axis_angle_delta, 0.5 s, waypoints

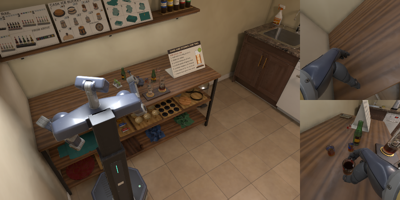R 578 -537 44, 50 0 -87, 1 -100 0, 56, tips 15 11 124, 24 82 125, 6 82 125, -10 40 66, -21 39 60. L 379 311 63, 0 -4 -100, -100 4 -1, 96, tips 15 12 123, 21 -106 124, 4 -106 125, -13 -107 122, -28 -104 102. Base. Camera -966 129 1328, 66 -34 -67, -48 -88 -3

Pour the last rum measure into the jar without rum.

right position: 0.0 0.0 0.0; rotation: 0.08 -0.62 -0.78 0.1; gripper: 4.6; thumb: 0.0 0.5 0.0; index: -0.1 -0.5 0.0; middle: 0.0 -0.5 0.0; ring: 0.0 0.0 0.0; little: 0.0 0.0 0.0
left position: 0.0 0.0 0.0
base: 0.0 0.0 0.0
